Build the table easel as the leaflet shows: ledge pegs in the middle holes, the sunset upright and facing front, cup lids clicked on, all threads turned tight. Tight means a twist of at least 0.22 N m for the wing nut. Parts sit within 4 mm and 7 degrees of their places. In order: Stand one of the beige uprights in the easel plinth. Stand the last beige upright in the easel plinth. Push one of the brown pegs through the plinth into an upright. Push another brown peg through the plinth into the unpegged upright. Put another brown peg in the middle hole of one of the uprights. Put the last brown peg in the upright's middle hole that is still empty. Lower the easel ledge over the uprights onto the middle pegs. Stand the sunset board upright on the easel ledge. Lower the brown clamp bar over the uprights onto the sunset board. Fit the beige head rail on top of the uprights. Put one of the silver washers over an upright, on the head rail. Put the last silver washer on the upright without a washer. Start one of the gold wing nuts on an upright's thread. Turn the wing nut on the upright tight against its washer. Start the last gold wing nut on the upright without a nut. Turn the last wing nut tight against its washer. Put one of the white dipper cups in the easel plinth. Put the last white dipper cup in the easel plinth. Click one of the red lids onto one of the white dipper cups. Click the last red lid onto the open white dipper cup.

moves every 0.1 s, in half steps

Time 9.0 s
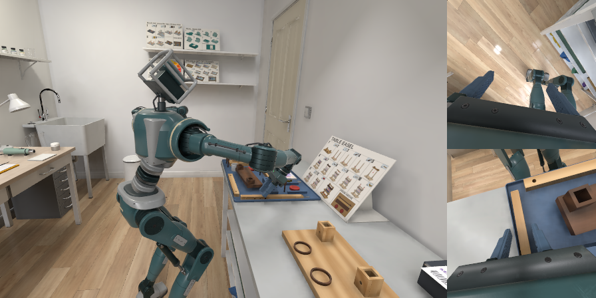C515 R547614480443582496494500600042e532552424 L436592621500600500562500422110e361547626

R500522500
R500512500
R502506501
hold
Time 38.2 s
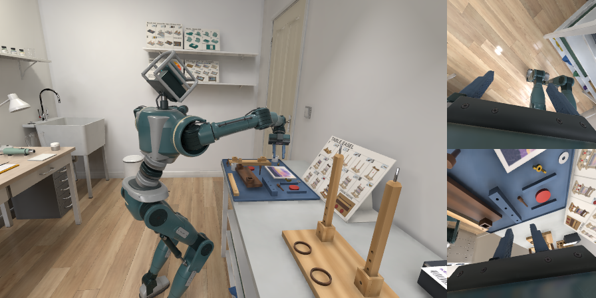C515 R576585525492581442599499486035e542529495 L434592635500600500563500422110e359547639

R457532583508530499500
R460528570508532499500
R461524559507534498500
R465520551504534498500
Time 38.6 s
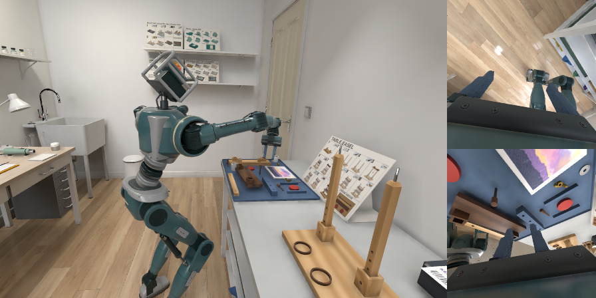C515 R565592543479584451592499460035e540534505 L434592635500600500563500422110e359547639

R467518548504534498500
R469516542504532498500
R476512534504528498500
R484508523503520500500
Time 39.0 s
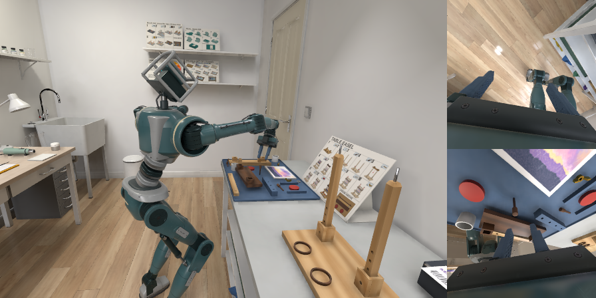C515 R559595551471586458581499442035e539538510 L434592635500600500563500422110e359547639

R492506514503512500500
hold
R500500500500500500500
hold
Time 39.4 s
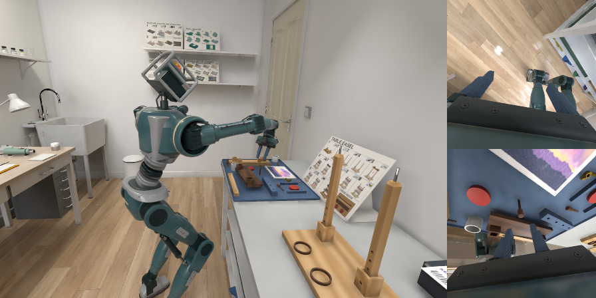C515 R558596554468587462577500436035e539538510 L434592635500600500563500422110e359547639

hold
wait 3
R498504499
R500512497
R501524496
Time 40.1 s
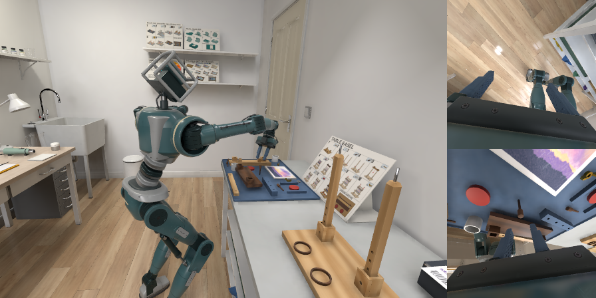C515 R558597554468587461577500436035e539539510 L434592635500600500563500422110e359547639

R501536496497500500500
R500540497
R498538499
R500530497
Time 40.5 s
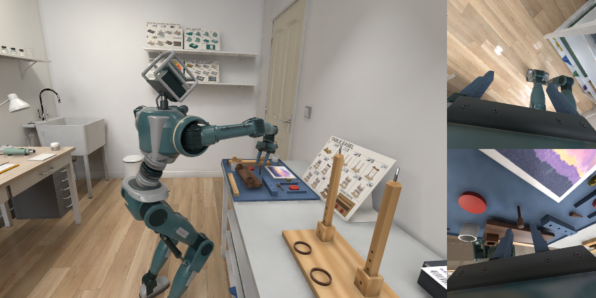C515 R558604553468586460577499436035e540543511 L434592635500600500563500422110e359547639

R501522498
R500512500
R499506502
hold
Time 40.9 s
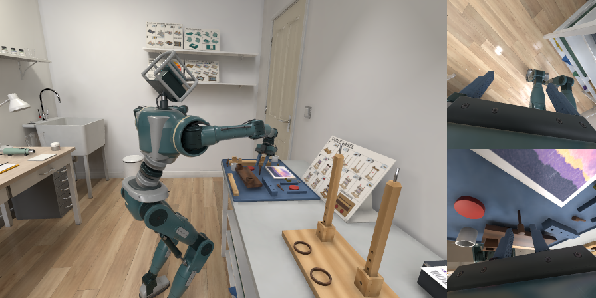C515 R557608553468586460577499436035e540544511 L434592635500600500563500422110e359547639

hold
R500500500500500500464
hold
hold
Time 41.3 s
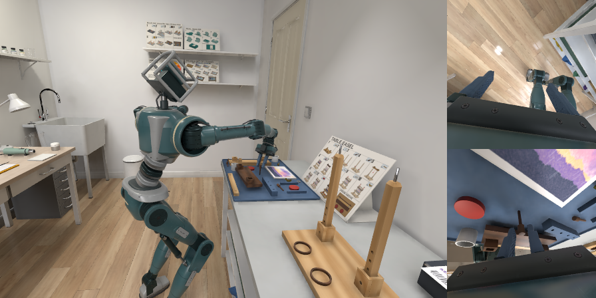C515 R557608553468586460577499436020e540544511 L434592635500600500563500422110e359547639

hold
hold
hold
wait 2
R500496500
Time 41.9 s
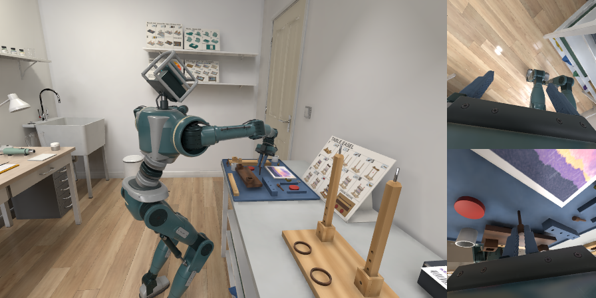C515 R557608553468586460577499436013e540544511 L434592635500600500563500422110e359547639

R500488500
R500474500
R500464497501502498500
R495458483504504495500e509460463
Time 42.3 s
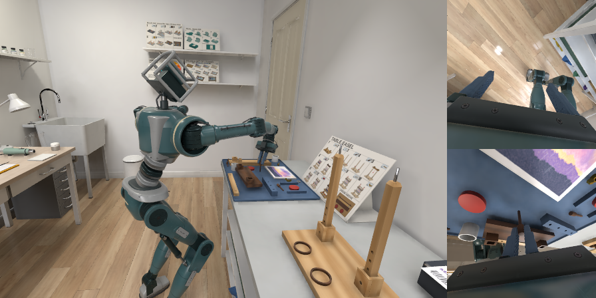C515 R557602552469587461576499435013e540542509 L434592635500600500563500422110e359547639

R490458467508504493500
R483464444511508489500
R478474424517512485500
R474476411519514482500
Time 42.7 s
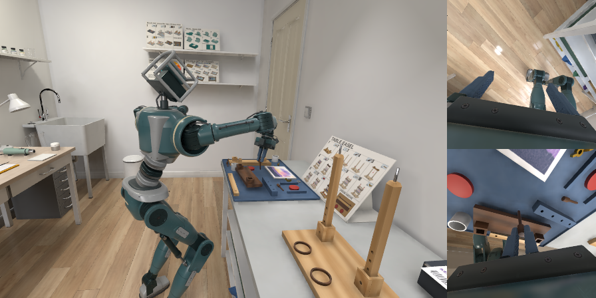C515 R553596539476593473572498430013e543532488 L434592635500600500563499422110e359546639

R472478404520514481500
R474484401520516478500
R478490399520516478500
R488500396519516476500
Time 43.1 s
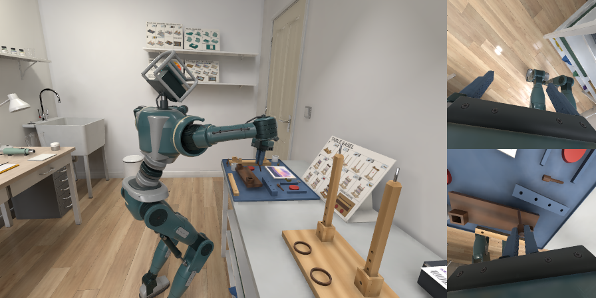C515 R548592518490599490563499422013e538532454 L434592635500600500563499422110e359546639

R496510395517516475500
R500514393517516475500
R503516393517516475500
R503516393517516472500
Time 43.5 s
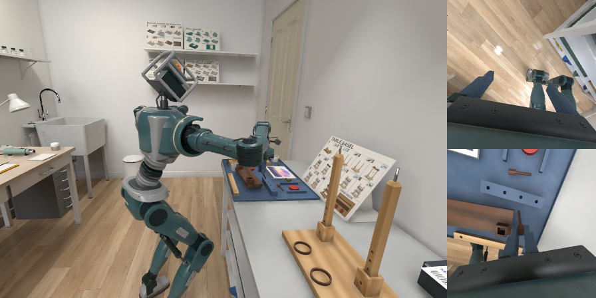C515 R548595495509600505553499415013e521548425 L434592635500600500563499422110e359546639

R503516393514516473500e374608418
R503516390512516471500
R503516390512516471500
R503516390512518471500e345584480
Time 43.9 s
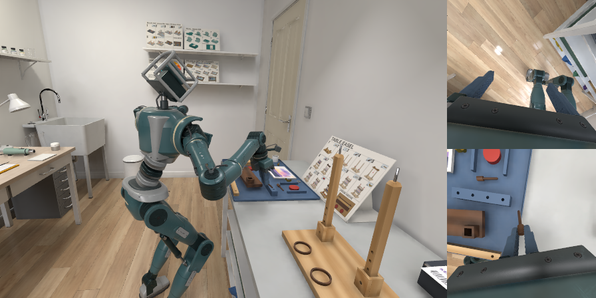C515 R548598474528595512544499410013e490570411 L434592635500600500563499422110e359547639

R503514393512516471500e352574500
R502512410509514476500e380554510
R502510430505510481500e412534515
R502508443504508485500e427508509
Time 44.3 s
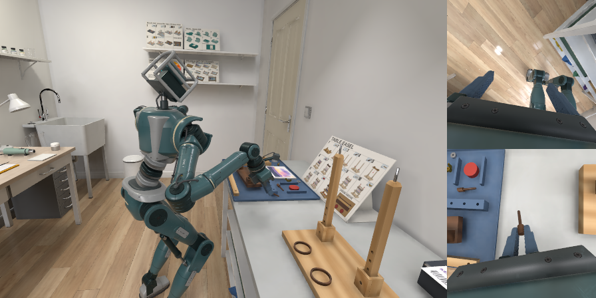C515 R549601454547587516534498406012e464583412 L434592635500600500563500422110e359547639

R502508446504508485500e424446486
R502506456503508487500e428380466
R502502466503506490500e452340467
R502502471505504491500e472332480
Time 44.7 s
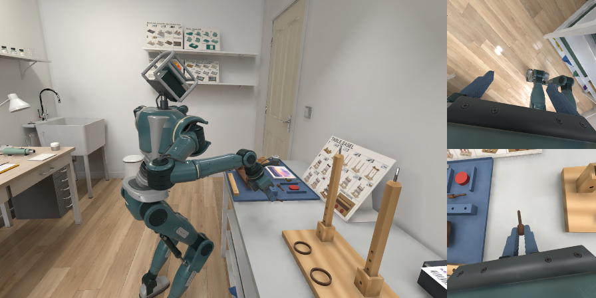C515 R549602444555582515529498404012e450561407 L434592635500600500563500422110e359547639

R503502474505504491500e494330498
R501502473502504491500e511338511
R502504471502504491500e528358522
R502504471502504491500e533390526
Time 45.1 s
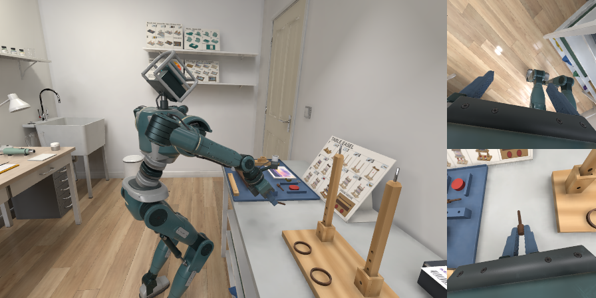C515 R549603438561578515526498403012e452527409 L434592635500600500563500422110e359547639

R508508458504504488500e522438517
R519514428506510479500e508488503
R532520405507514472500e511514493
R539524399506514469500e521530486
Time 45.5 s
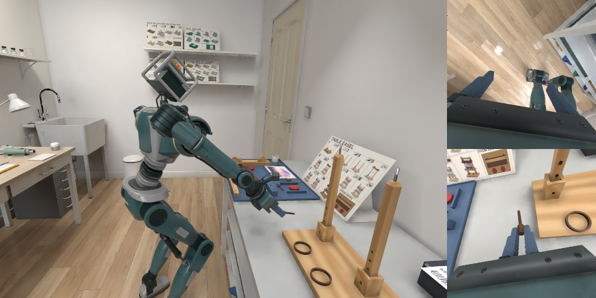C515 R554607422574567513518499402012e457520411 L434592635500600500563500422110e359546639

R544526402504514470500e525542481
R541524413503514474500e520552481
R534518428502512478500e512550484
R520512455501506486500e507534491
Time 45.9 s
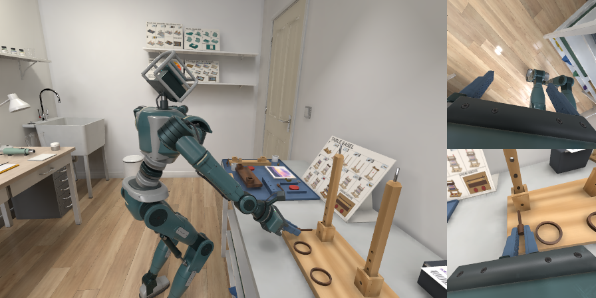C515 R562611405585552508510499400012e462529407 L434592635500600500563500422110e359547639

R510504477501504493500e504518495
R505500491e497510498
R501500498
hold
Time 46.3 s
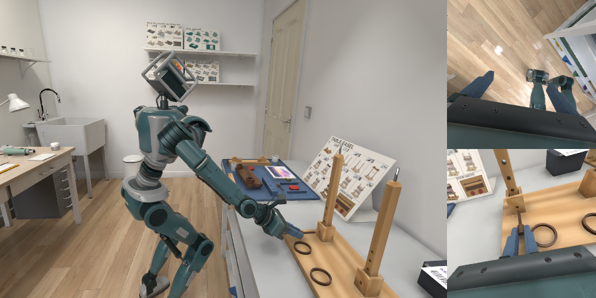C515 R563612403586551507508499400012e462532406 L434592635500600500563500422110e359547639

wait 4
R502500501
R504500501
R509500502
R510502503500500503500
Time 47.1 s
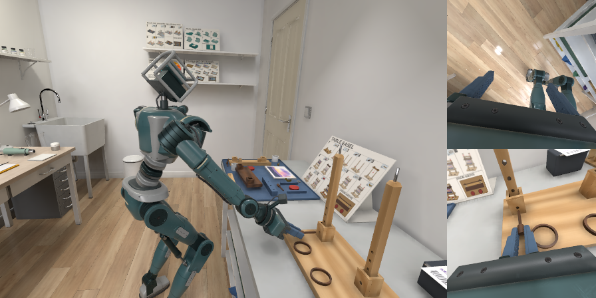C515 R564612404586551507508499400012e463532406 L434592635500600500563500422110e359547639

R513502503
R515502504
R516502502
R514500501
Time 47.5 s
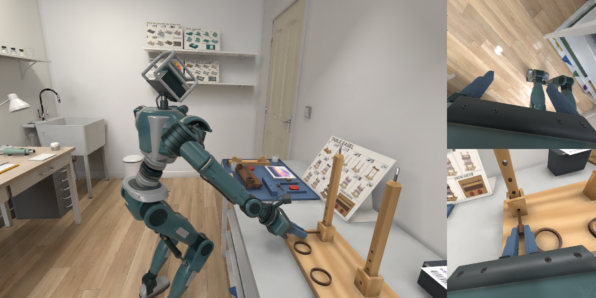C515 R567612404585552507508499400012e465533406 L434592635500600500563500422110e359547639

R512500501
R510500500
R507500501
hold
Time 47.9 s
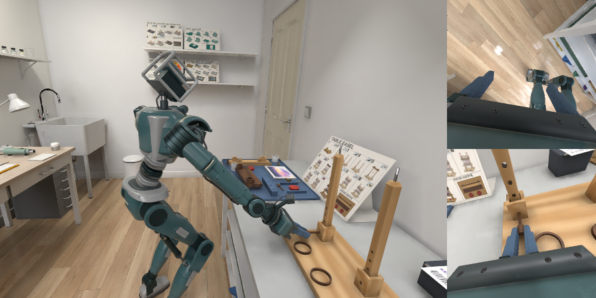C515 R569612405585552507509499400012e467533406 L434592635500600500563500422110e359547639

hold
R500498500
hold
R500500500
hold
R503500500
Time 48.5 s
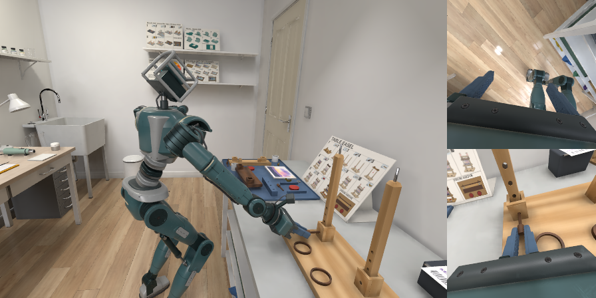C515 R569612405585552507508499400012e467534406 L434592635500600500563500422110e359547639

R506500499
R512500501
R517500501
R523500503
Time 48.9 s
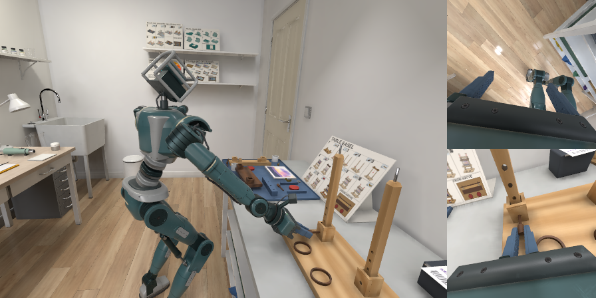C515 R572612405585552507508499400012e469534406 L434592635500600500563500422110e359547639

R526500503
R524500501
R522498502
R517498501
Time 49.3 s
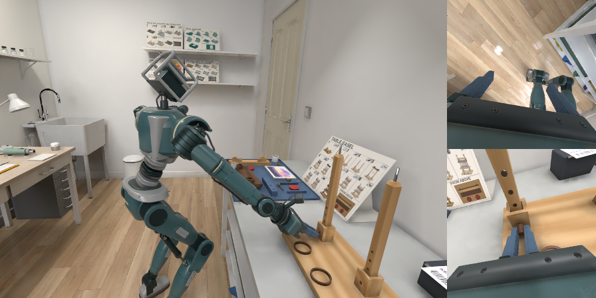C515 R576612405585552507508499400012e473535406 L434592635500600500563500422110e359547639

R514500501
hold
hold
R504500501
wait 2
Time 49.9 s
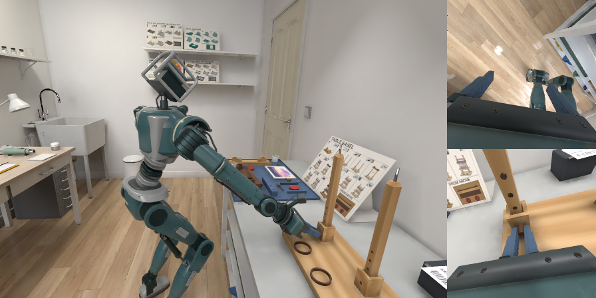C515 R578612405585552507508499400012e474536406 L434592635500600500563500422110e359547639

R503500500500500500517
R500500500
R494500498
R488494499
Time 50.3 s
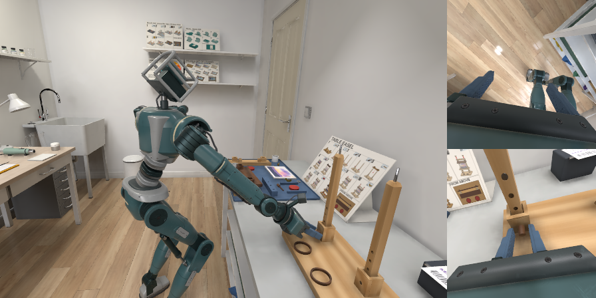C515 R578612405585552507508499400029e474535406 L434592635500600500563500422110e359547639

R478488498
R468482498
R464478497
R467480500
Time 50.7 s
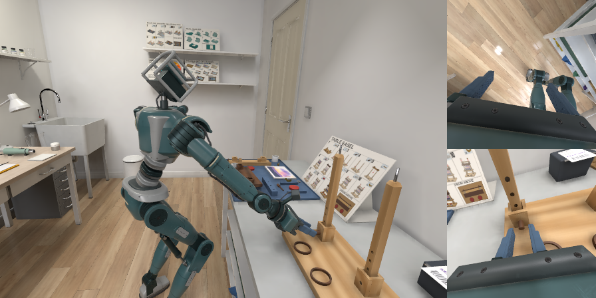C515 R572608405585552506508499400029e469531406 L434592635500600500563500422110e359547639

R477486500
R487492500
hold
R498500499
